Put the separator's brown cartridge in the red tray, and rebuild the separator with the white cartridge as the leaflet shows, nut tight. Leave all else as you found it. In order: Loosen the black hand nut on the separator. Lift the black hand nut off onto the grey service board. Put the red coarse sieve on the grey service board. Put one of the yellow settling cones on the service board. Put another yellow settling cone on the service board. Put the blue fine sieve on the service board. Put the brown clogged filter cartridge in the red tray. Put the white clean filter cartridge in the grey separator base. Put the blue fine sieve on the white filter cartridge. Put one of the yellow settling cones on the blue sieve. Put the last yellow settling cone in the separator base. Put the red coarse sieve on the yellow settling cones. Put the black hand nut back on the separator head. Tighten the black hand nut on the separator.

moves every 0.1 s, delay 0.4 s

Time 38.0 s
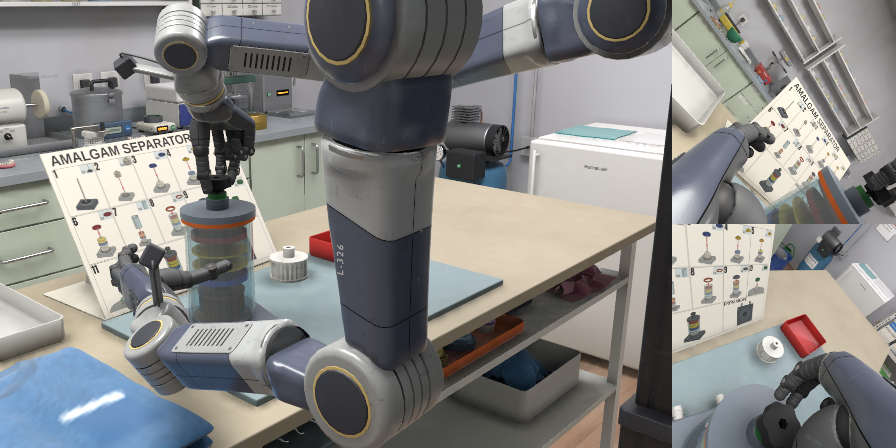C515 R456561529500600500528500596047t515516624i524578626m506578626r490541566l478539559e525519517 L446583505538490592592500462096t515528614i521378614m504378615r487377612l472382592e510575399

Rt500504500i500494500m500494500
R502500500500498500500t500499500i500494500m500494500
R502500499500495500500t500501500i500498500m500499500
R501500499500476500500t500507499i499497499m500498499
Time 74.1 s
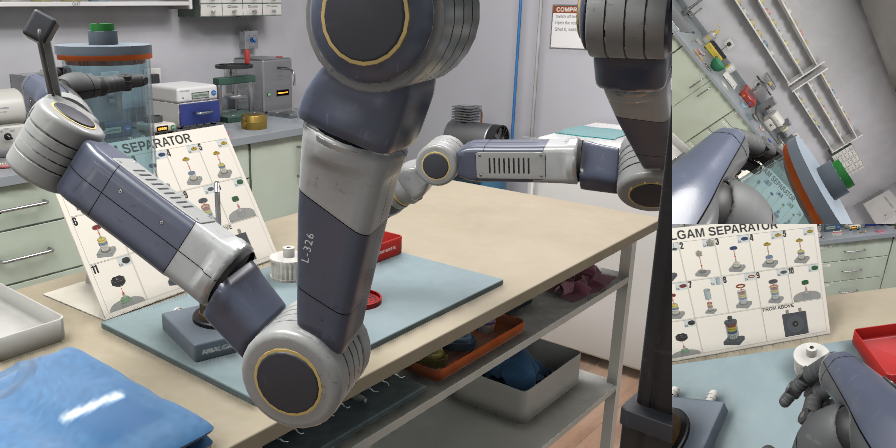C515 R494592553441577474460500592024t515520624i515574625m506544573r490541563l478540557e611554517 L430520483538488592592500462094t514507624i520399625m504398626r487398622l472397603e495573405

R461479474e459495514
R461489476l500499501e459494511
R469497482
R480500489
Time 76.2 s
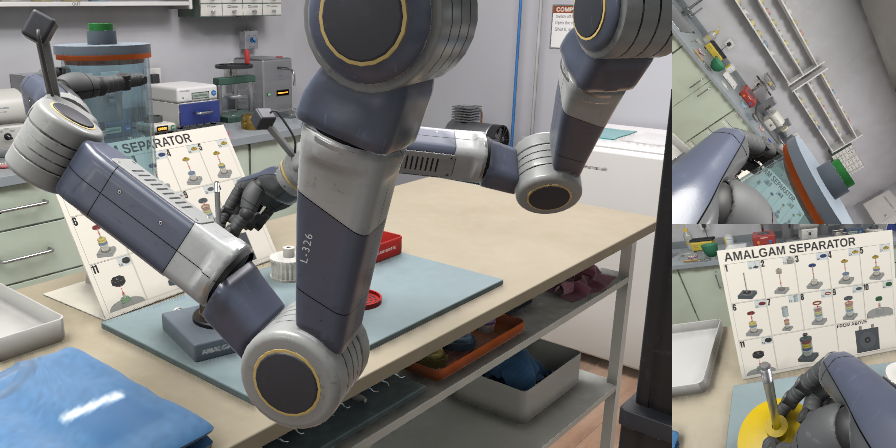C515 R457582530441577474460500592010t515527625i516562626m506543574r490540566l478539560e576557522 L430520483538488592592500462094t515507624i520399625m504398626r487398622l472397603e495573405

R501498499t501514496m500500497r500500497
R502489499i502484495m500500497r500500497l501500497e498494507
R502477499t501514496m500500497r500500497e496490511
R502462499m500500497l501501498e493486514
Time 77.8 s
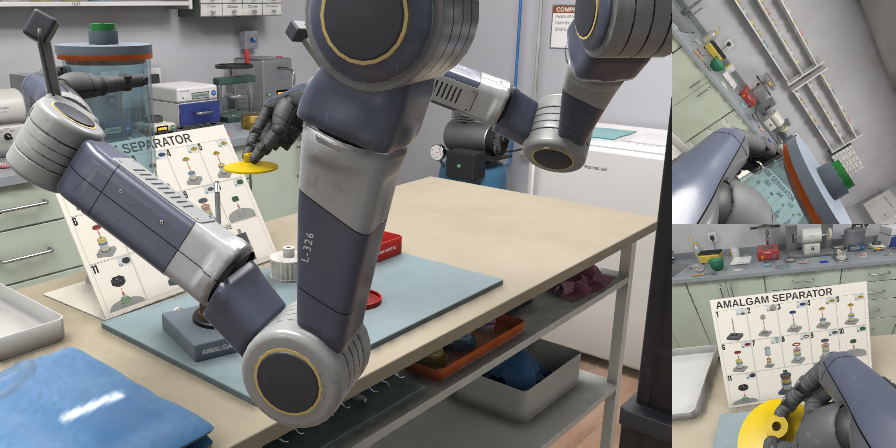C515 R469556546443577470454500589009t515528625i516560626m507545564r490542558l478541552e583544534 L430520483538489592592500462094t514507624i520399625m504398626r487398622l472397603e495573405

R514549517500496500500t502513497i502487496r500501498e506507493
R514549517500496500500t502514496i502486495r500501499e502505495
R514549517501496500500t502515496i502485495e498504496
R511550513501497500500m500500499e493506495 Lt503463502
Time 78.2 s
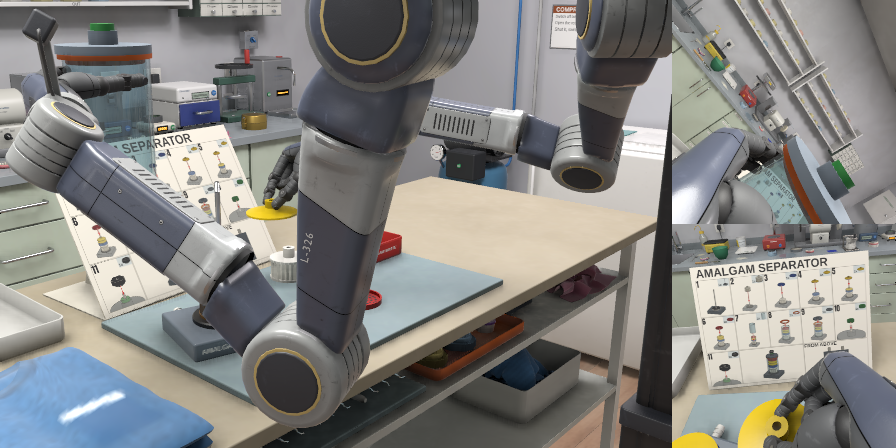C515 R475577555445576466448500586009t515528624i516560626m507545564r490542557l478541552e592551528 L430520483538488592592500462094t514507624i520399625m504398626r487398622l472397603e495573405

R507548508501498500500l500500499e487508494
R504539503
R502528500
R501519498
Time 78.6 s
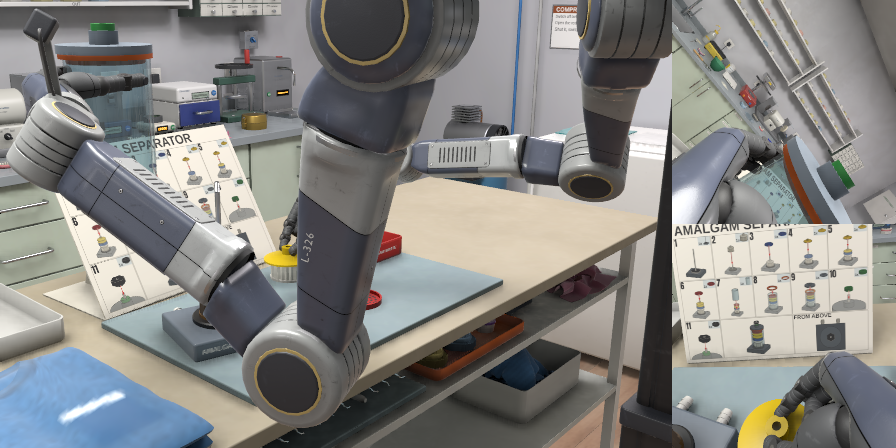C515 R481599563447576463443500582008t515529624i516559626m507545563r490543556l478542551e594553525 L430520483538489592592500462094t514507624i520399625m504398626r487398622l472397603e495573405

R501512498t502513497i502488496
R501505499t502511497i502489496
R501501499t501506499i501493498
Rt501509498i501492497m500500501l501500501 Lt504463502r500505501
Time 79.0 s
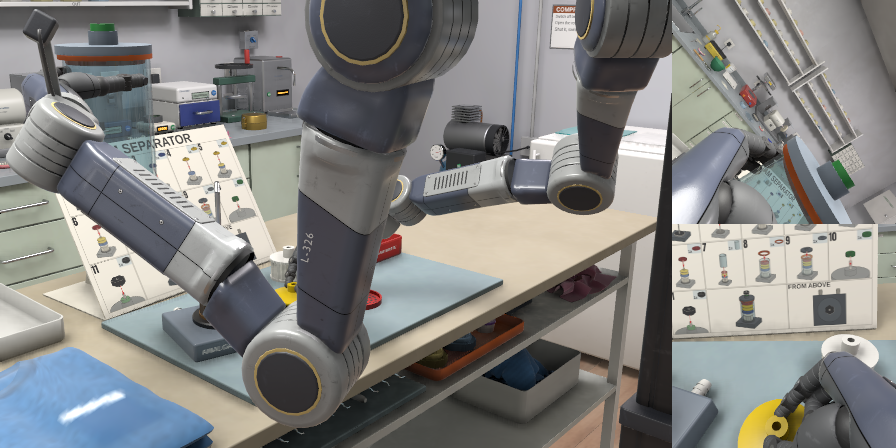C515 R482615564447576463442500582008t515529624i516559626m507545563r490543556l478542551e589557522 L430520483538488592592500462094t514507624i520399625m504398626r487398622l472397603e495573405

Rt501510498i501491497
R501499499500500500500t501512497i502489496
hold
Rm500500499
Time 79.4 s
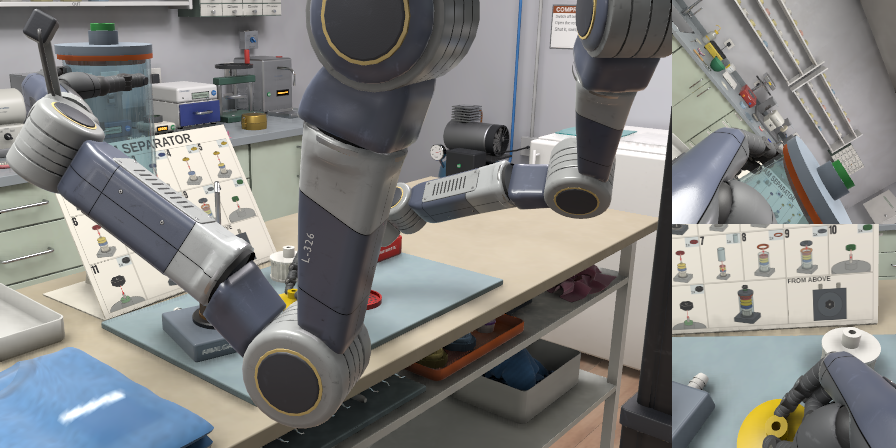C515 R482617564447576463442500582009t516528624i516559626m507545563r490543556l478542551e587558520 L430520483538488592592500462094t514507624i520399625m504398626r487398622l472397603e495573405

hold
hold
hold
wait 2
Ri501490497
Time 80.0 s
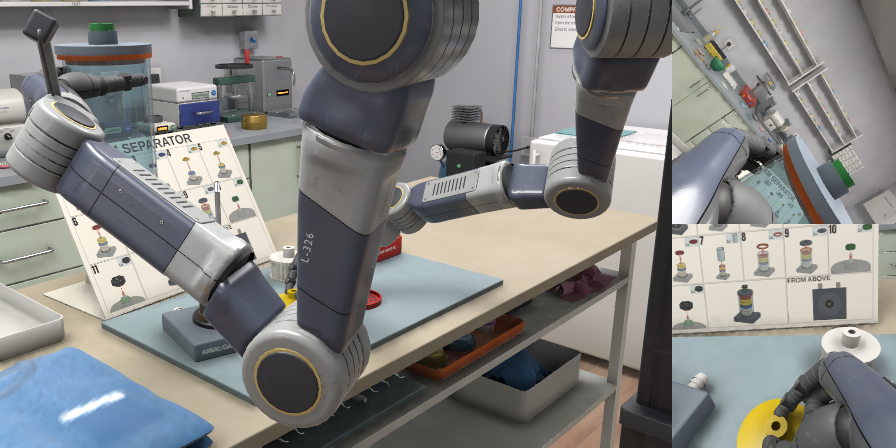C515 R482618564447576463442500582009t516528624i516559626m507545563r490543556l478542551e588558520 L430520483538488592592500462094t515507624i520399625m504398626r487398622l472397603e495573405

R500500499t500505499i500495499
R500500499500499500500t500499500i500501500
Rt500498500i500502500
R500499499t500497500i500503500
R501491498t500496500i500504500
R501480497500501500500t500492500i500511500m500499503r500499502l500499502
R499468493500502500500i500512500m500499504r500499504l500498503
R497460486500502500500t499496500i499509500m499499506r500498506l501497504
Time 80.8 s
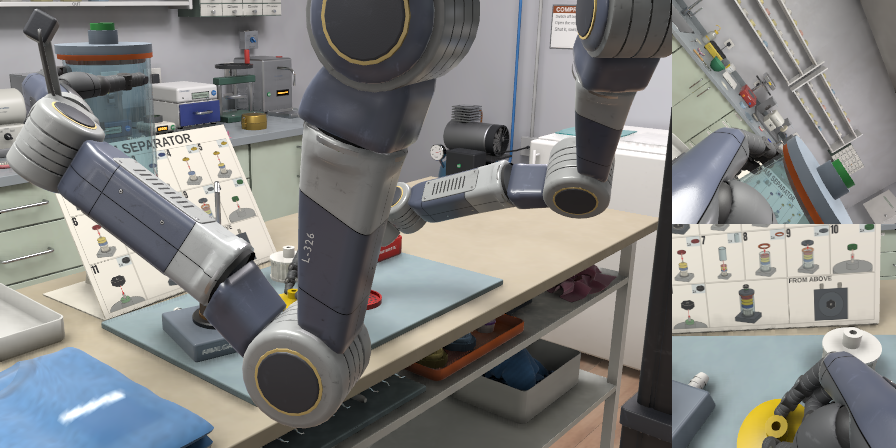C515 R482618564448576462442500581011t516527624i516561626m507545563r490543556l478542551e587558521 L430520483538488592592500462094t515507624i520399625m504398626r487398622l472397603e495573405

R494460476500504500500m499500506r500500504l501499505
R491462468500507500500m499500506r500500502
R489463464500508500500m500500505r500500502l500500503 Lt502463502m501513501r501505501
R489463465500508500500m500500502r500500502
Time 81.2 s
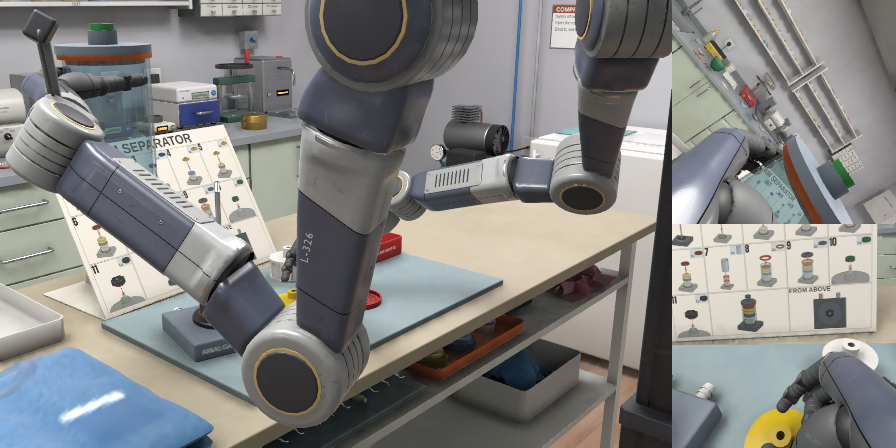C515 R481610563447576463443500582022t516520624i516570626m507544565r490542558l478541553e591557522 L430520484538488592592500462094t515507624i520399625m504398626r487398622l472397603e495573405

R487464465500507500500m500500502l500500502e487509490
R484468466500507500500r500499501e482505496
R478478469500506500500r500499501e475501501
R472488474
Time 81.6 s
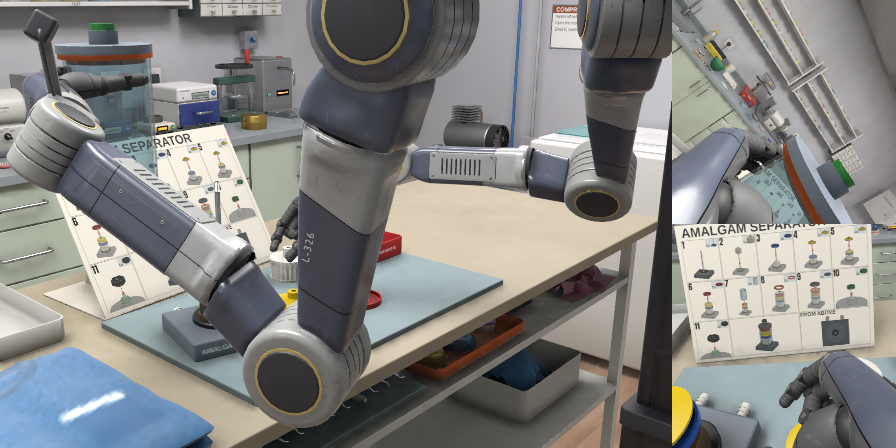C515 R478593551444577468450500587025t515519624i515574626m506544572r490542563l479539558e594560517 L430520483538488592592500462094t515507624i520399625m504398626r487398622l472397603e495573405

R475496482r500499501
R482501490
R492501495
hold
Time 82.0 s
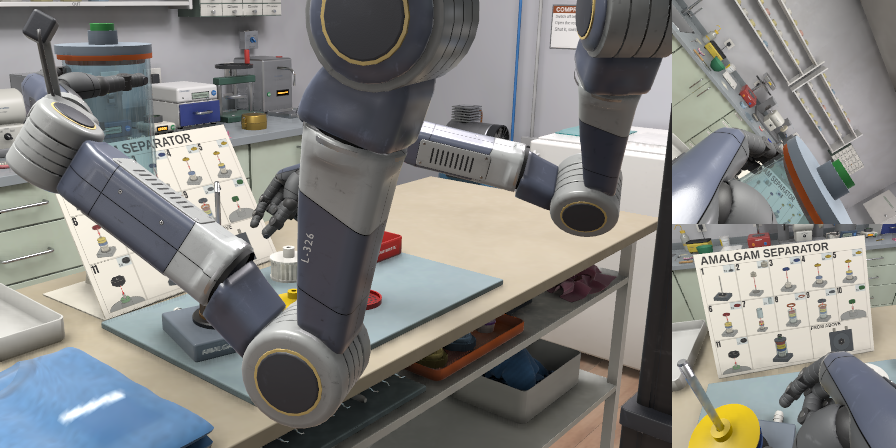C515 R472581538441577474459500591025t515519624i515574626m506543574r490541565l478539559e587563514 L430520483538488592592500462094t515507624i520399625m504398626r487398622l472397603e495573405

hold
hold
hold
hold
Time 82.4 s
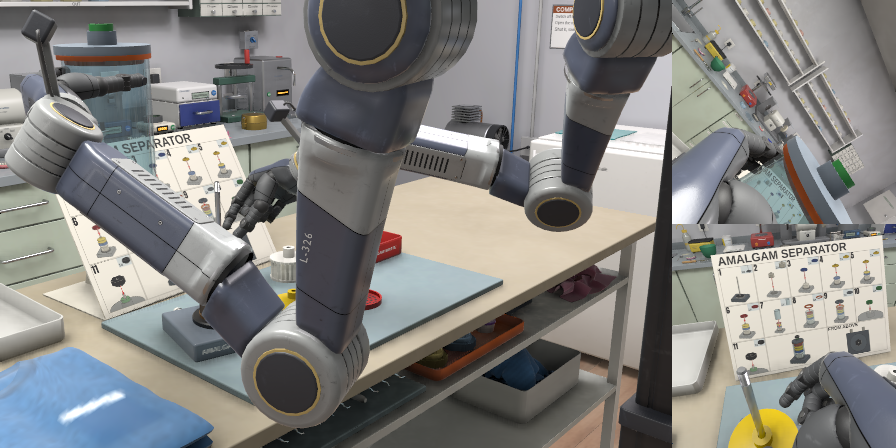C515 R461580532441577474460500592025t515519624i515574626m506543574r490540566l478539560e579561516 L430520483538488592592500462094t515507624i520399625m504398626r487398622l472397603e495572405

R496504498t500505500i500493500
R492509496
R491512495t500505500i500493499
R492514494t500504500i500493499
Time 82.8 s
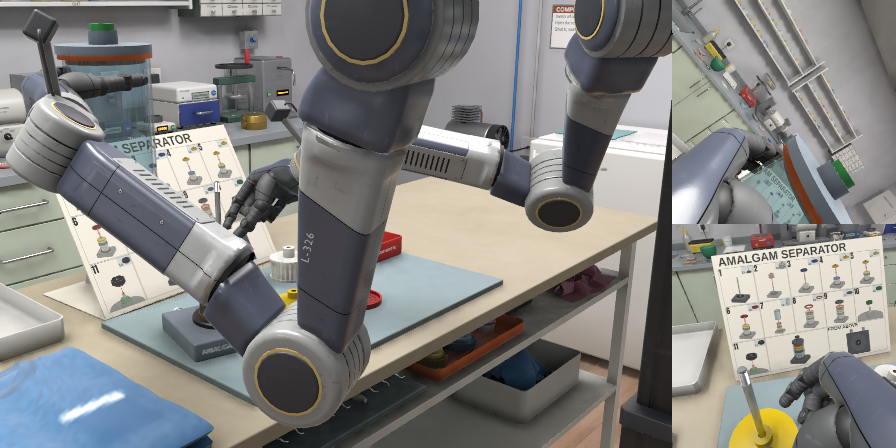C515 R462580532441577474460500592025t515519624i515574626m506543574r490540566l478539560e579562516 L430520483538488592592500462094t515507624i520399625m504398626r487398622l472397603e495572405

R496513496t500504500i500494500
R499511498t500504500
R501506499t500505500i500495500
Rt500505500i500494500
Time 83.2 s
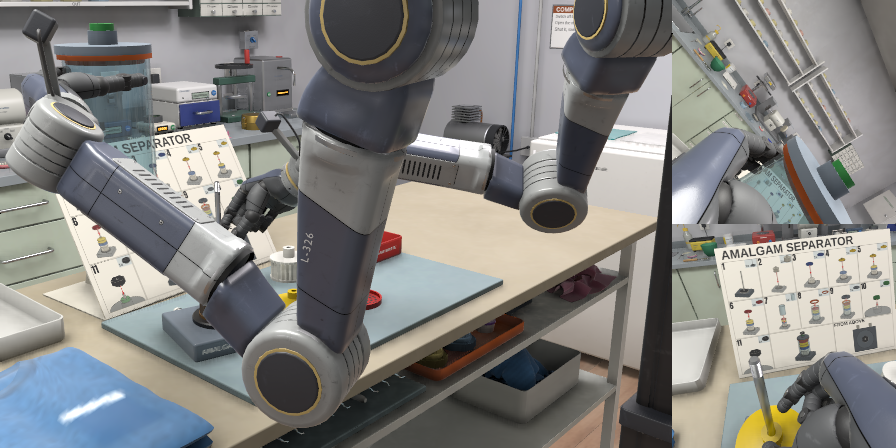C515 R458584530441577474460500592016t515524624i515567625m506543574r490540566l478539560e577562515 L430520483538488592592500462094t515507624i520399625m504398626r487398622l472397603e495572405

Rt500505500i500495500
Rt500504499i501495498
Rt501509497i502490496m500500498r500500498l501500498
R501499499t501515495i503485494m500500497r500500497
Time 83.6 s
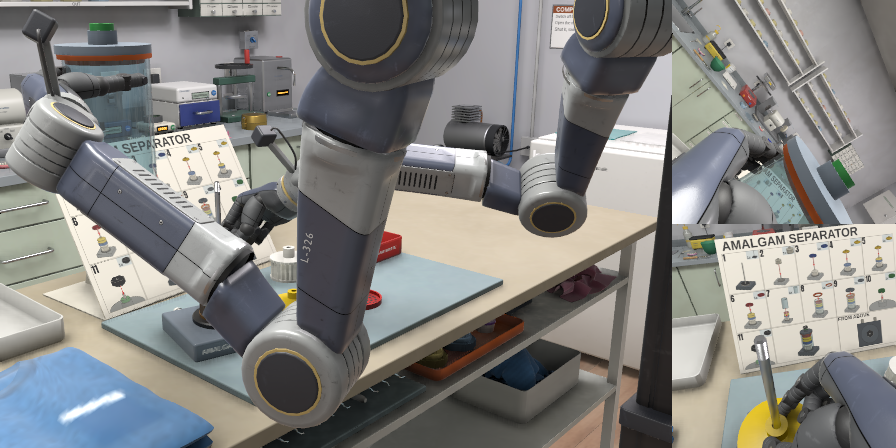C515 R457588530441577474460500592010t515528625i515562626m506543574r490540566l478539560e576563514 L430520483538488592592500462094t515507624i520399625m504398626r487398622l472397603e495572405

R501490499t500511497i501490497l501500497e498495508
R501478499t500506498i501494498m500500497r500500497
R501465500t501505499m500500497r500500497l500500498
R501455499i501493498m500500497l500500498
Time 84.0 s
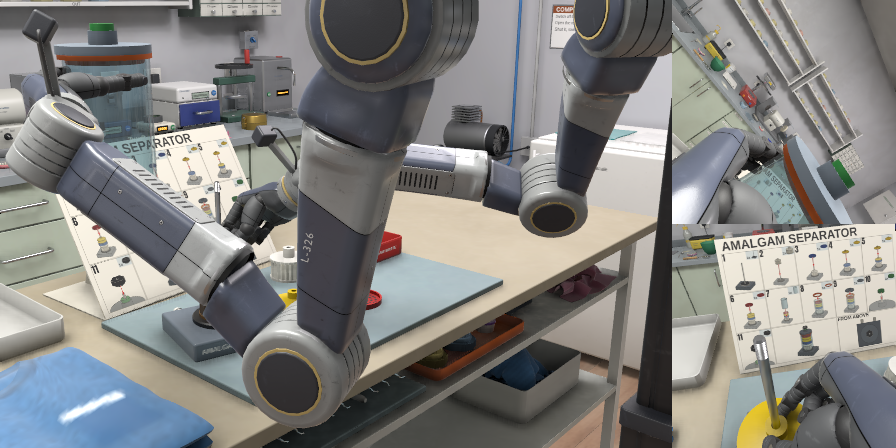C515 R457588530441577474460500592009t516528625i516561626m506544574r490540565l479539559e576563513 L430520483538488592592500462094t515507624i520399625m504398626r487398622l472397603e495572405

R501448499500500500500m500500497r500501497l500500498e488482520
R501447500e486478523
R501448504t501508498i501492497m500500497l500501498e485476522
R500453510500501500500t501507498i500494498m500500497r500501498e486476519
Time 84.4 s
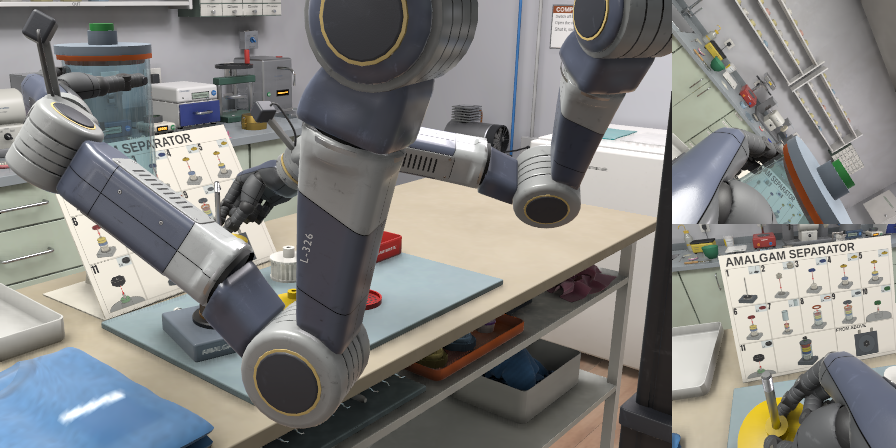C515 R457580530441577474460500592008t515529624i516561625m506544570r490540562l479539556e575560517 L430520483538488592592500462094t515507624i520399625m504398626r487398622l472397603e495573405

R500470527500505500500t501509498i501493498l500501498e491481515
R500492542500508500500t501507499i501495499m500501498e497489509
R500513545500509500500m500501500r499501499l500501499e502498502
R500527539500509501500i501494498r499501500e503505496
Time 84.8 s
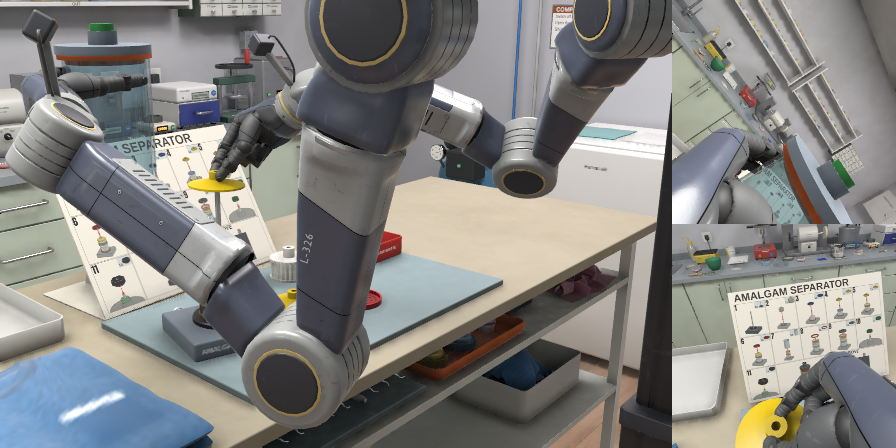C515 R457555531441577475460500592009t515528624i516560625m506544566r490541559l479540554e570552526 L430520483538488592592500462094t515507624i520399625m504398626r487398622l472397603e495573405

R501539530500509501500t501507498i501492497e503512491
R501545522500509500500t501509498i501490497m500500499r500501500e502514488
R501548519501509500500t501510497i501489497r500501499l500500499e500514487
R500549518501509500500t502512497i502488497e498512487
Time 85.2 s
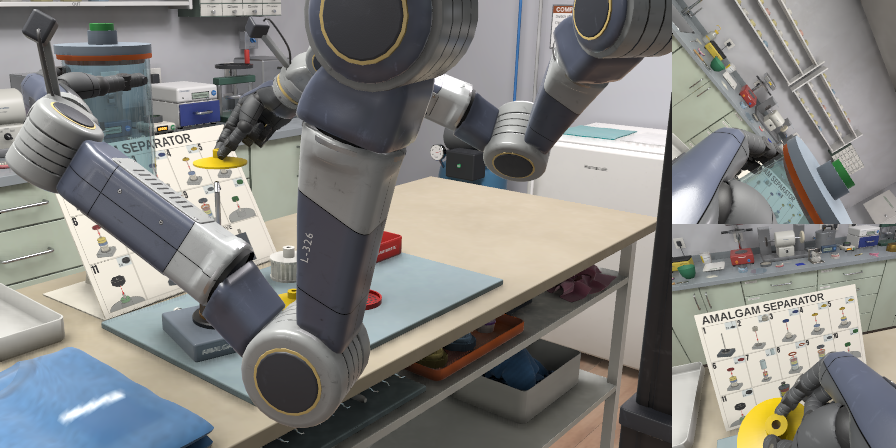C515 R456554548439577481471500596009t515529624i516561626m506545564r490542557l478541552e568547530 L430520483538488592592500462094t514507624i520399625m504398626r487398622l472397603e495572405

R500549518500508500500t502514496i502487496m500500499e495510488
R501548518500508500500i502486495r500500499e492507490
R501548519501509501500e489505491
R501548517501509501500e486503491
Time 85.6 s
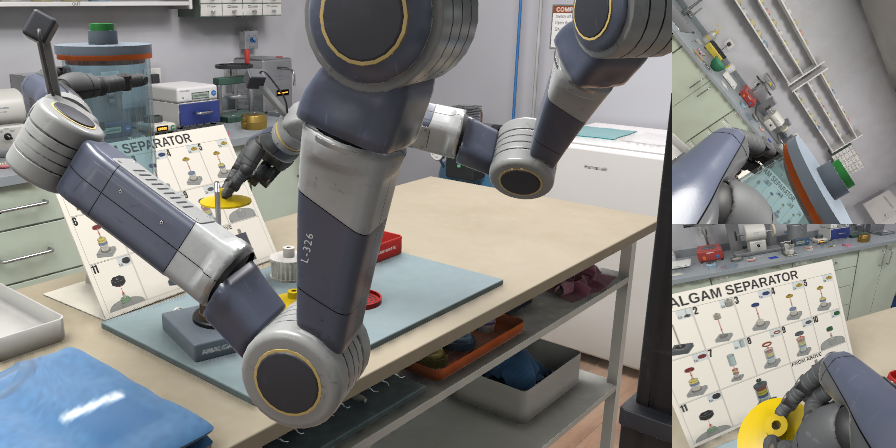C515 R456574559437577489484500599008t515529624i516560625m506545564r490543557l478542552e569552525 L430520483538488592592500462094t514507624i520399625m504398626r487398622l472397603e495573405

R501547512500506500500
R501545506500503500500
R501536502 Lt503462502r500504501
R501526499
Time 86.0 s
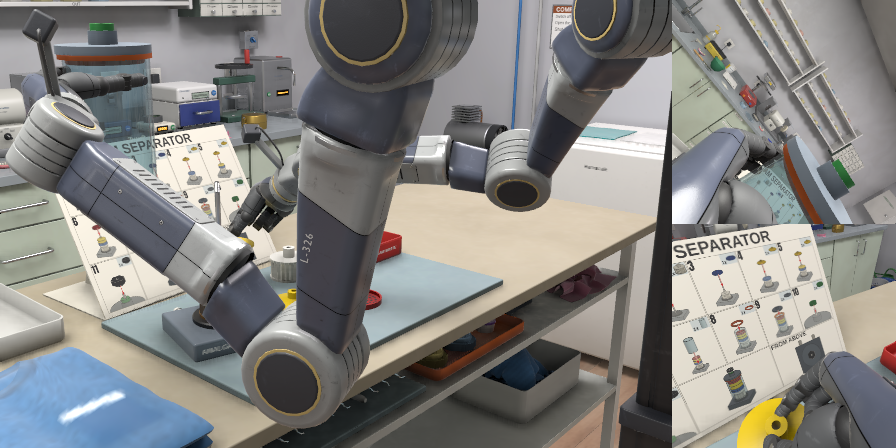C515 R455595568436577497496500600008t515529624i516560625m506545563r490543556l478541551e566555521 L430520483538488592592500462094t514507624i520399625m504398626r487398622l472397603e495573405

R501517499
R502512498t501510497i501491497
R502505499t501506498i501495498
Rm500500501r500500501l501500501
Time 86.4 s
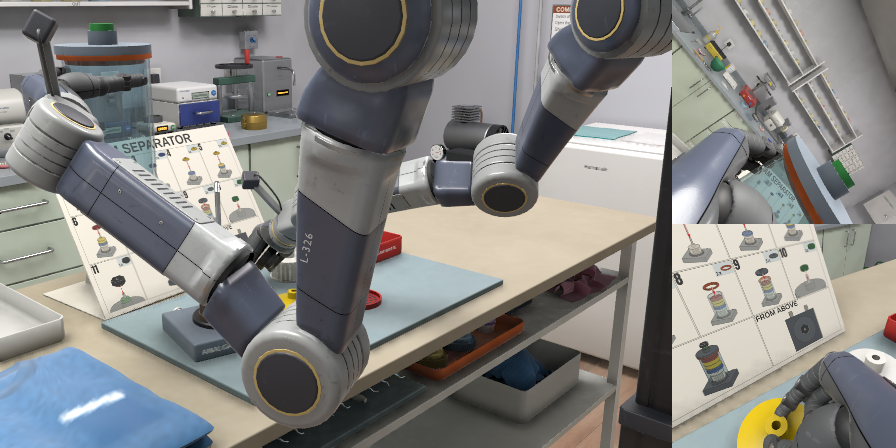C515 R455613571436577500500500600008t515529624i516560625m506545563r490543556l478541551e560556517 L430520483538488592592500462094t515507624i520399625m504398626r487398622l472397603e495573405

hold
Rt501506499
R501500499t501505499i501495499
Rt500502500i500498500
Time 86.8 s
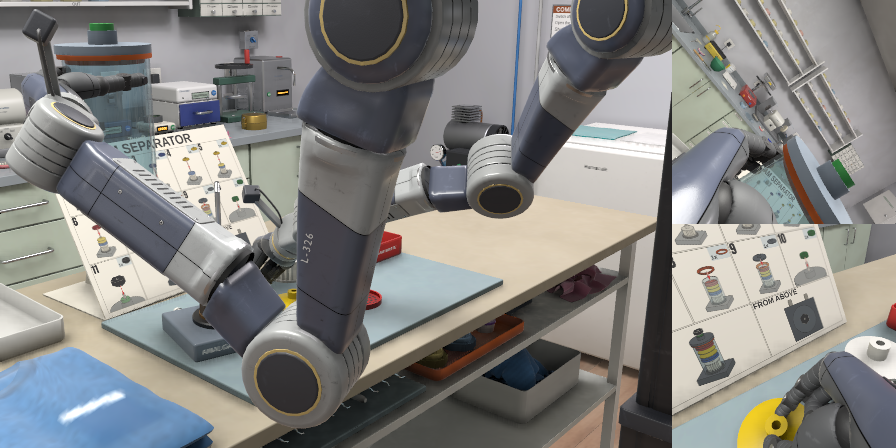C515 R455618571436576500500500600009t515529624i516560625m506545563r490543556l478541551e558557516 L430520483538488592592500462094t515507624i520399625m504398626r487398622l472397603e495573405

Rt500499500i500501500
Rt500498500i500502500
R501499499t500497500i500503500
R501490499t500496500i500505500
R502479498t500492500i499513500m500500502r500500502l500498502
R505468492500498500500i499510500m500497505r500498506l501498503e517501507
R510462483500494500500m500498508r500499504l501497504e525504506
R516464473500490500500m500499507r500500504l500499505e532509500
R520469464500487500500m500501505r500500502l500500504e535511495
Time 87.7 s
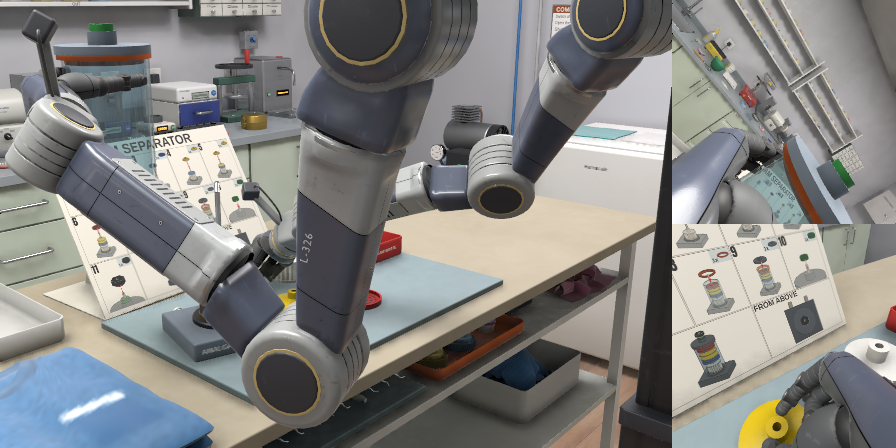C515 R455615571436577500500500600015t515525624i516565625m506545564r490543557l478541552e559557516 L430520483538488592592500462094t515507624i520399625m504398626r487398622l472397603e495573405

R521472460500486500500r500500502e534510493
R520473460500485500500r500500502e530507493
R519473460500485500500m500500501r500500502l500500501e527505494
R515474460500485500500r500499501e521502496
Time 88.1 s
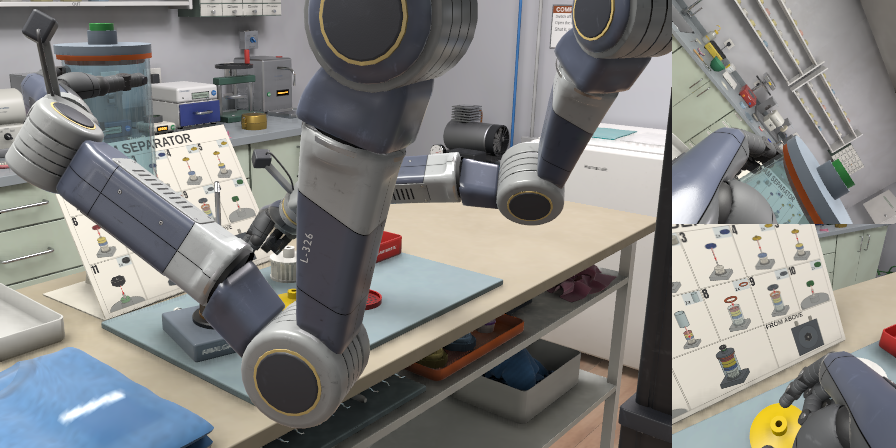C515 R460600562436577494490500600024t515519624i515574625m506543572r490542562l479538557e570559517 L430520483538488592592500462094t515507624i520399625m504398626r487398622l472397603e495573405

R501482462499488500500r500499501e506500501
R486490467499492500500e490497505
R480497477r500499501e484496507
R483500488
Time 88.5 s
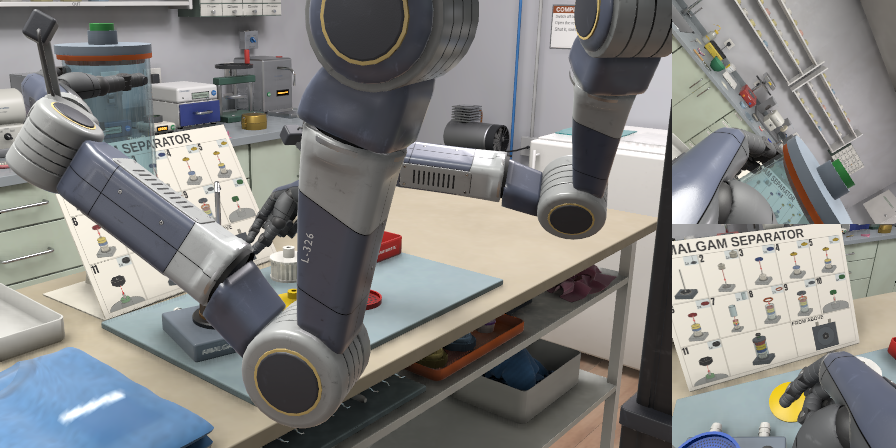C515 R468589545439577481470500595025t515519624i515574625m506543574r490542565l478539559e583563513 L430520483538488592592500462094t515507624i520399625m504398626r487398622l472397603e495573405

R491500495
R499499498
hold
R502499499
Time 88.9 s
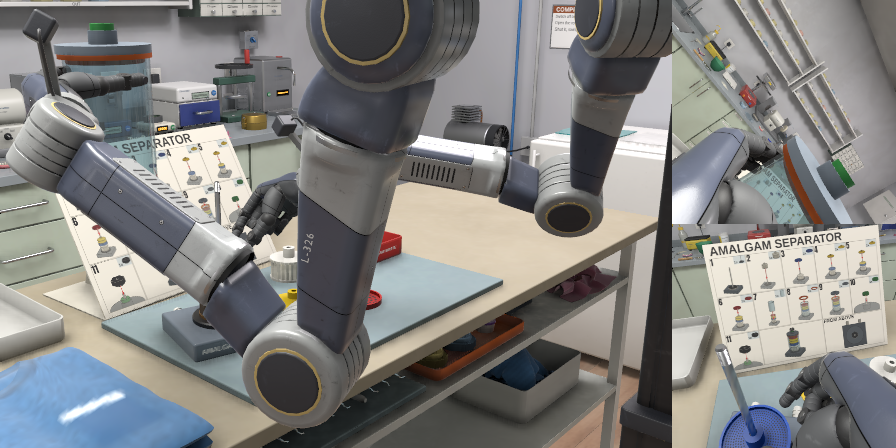C515 R463585532441577474461500592025t515519624i515574625m506543574r490540566l478539559e582563514 L430520483538488592592500462094t515507624i520399625m504398626r487398622l472397603e495573405

hold
hold
R497504498t500505500i500495500
R493509495
